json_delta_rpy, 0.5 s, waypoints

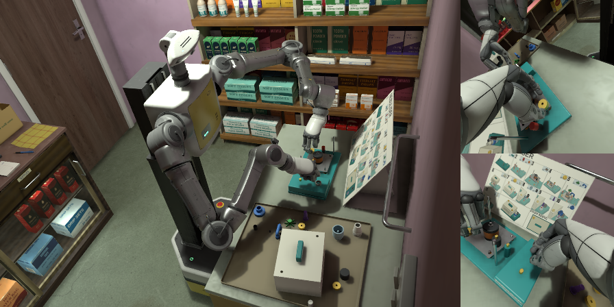R 537 -37 88, 1 30 -96, 98 20 7, 5, tips 17 40 134, 26 61 136, 7 62 135, -11 44 71. L 505 159 69, 0 0 -100, 20 98 0, 32, tips 15 -27 134, 25 -74 136, 7 -75 135, -11 -43 71. Base. Camera 832 -1061 1168, -39 65 -65, 91 37 -18

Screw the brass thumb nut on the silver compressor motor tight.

{"right": {"position": {"x": 0.2, "y": 1.0, "z": -19.3}, "thumb": {"thumb_x": -0.6, "thumb_y": -1.0, "thumb_z": -0.1}, "index": {"index_x": -0.5, "index_y": -0.7, "index_z": -0.6}, "middle": {"middle_x": 0.0, "middle_y": -0.4, "middle_z": -0.2}, "ring": {"ring_x": 0.0, "ring_y": 0.0, "ring_z": -0.2}}, "left": {"position": {"x": 0.4, "y": 0.9, "z": -17.5}, "rotation": {"roll": -0.1, "pitch": 0.0, "yaw": 0.2}, "grip": 0.30, "thumb": {"thumb_x": 0.3, "thumb_y": -0.6, "thumb_z": -0.6}, "index": {"index_x": 0.8, "index_y": -0.1, "index_z": -0.3}, "middle": {"middle_x": 0.0, "middle_y": -0.3, "middle_z": -0.5}, "ring": {"ring_x": 0.0, "ring_y": 0.8, "ring_z": 0.4}}, "base": {"forward": 0.3, "left": 0.4, "turn_left": 0.0}}
